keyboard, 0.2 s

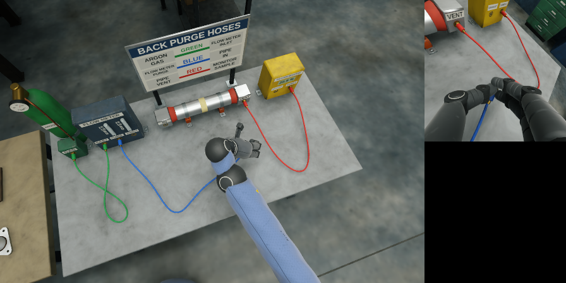R 140 886 353, 49 79 37, 83 -29 -48, 0, tips 0 -8 174, 15 1 174, -15 10 177. Base. Camera 992, -1 92 38, 100 1 0

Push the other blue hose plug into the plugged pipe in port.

> a36 f1 q8 middle 0 -1 0
